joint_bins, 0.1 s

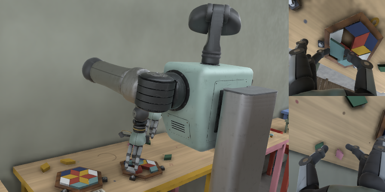R joints 100 40 -121 85 -66 10 15, 586 -302 109, 0 0 -100, -50 87 0, 46, tips 0 -33 145, 23 100 131, 0 31 147, -23 101 131. L joints 95 3 -116 103 -65 -1 -48, 411 -27 72, 0 1 -100, 55 -83 -1, 34, tips 0 28 145, 23 -80 144, 0 -25 146, -23 -81 144. Torso joints 836. Base. Camera -505 818 646, 72 -67 -20, -67 -74 10

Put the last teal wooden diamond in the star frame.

128 128 128 128 128 128 128 94 128 128 128 128 128 128 128 128 128 128 128 128 126 124 128 130 127 125 131 40 128 128 128 128 128 128 128 128 128 128 128 128 128 128 128 128
